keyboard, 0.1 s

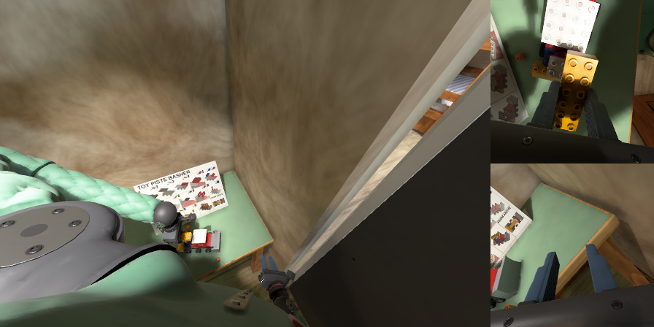R 98 841 220, -18 39 90, 89 45 -1, 35. L -291 750 284, 0 100 0, 8 0 -100, 30. Base. Head 25 45. Camera 915, 0 71 70, 100 0 0

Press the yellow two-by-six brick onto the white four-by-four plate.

L> d7 f10 w6 x30
